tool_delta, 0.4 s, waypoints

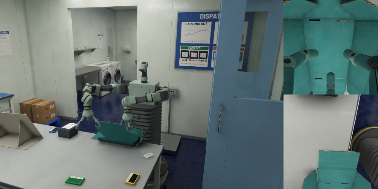R -437 724 1639, 0 100 0, 71 0 71, 142, tips 0 -109 127, 94 54 130, -95 55 129. L -99 717 1555, 1 100 0, 22 0 -98, 55, tips 0 36 147, 31 -18 147, -31 -18 146. Base. Camera 1619, 0 26 97, 100 -1 0

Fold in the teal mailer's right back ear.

R515471508500499496500t500500500i502501499m500500500 L499500592500499500501t500500500i500500500m500499500 B500500500
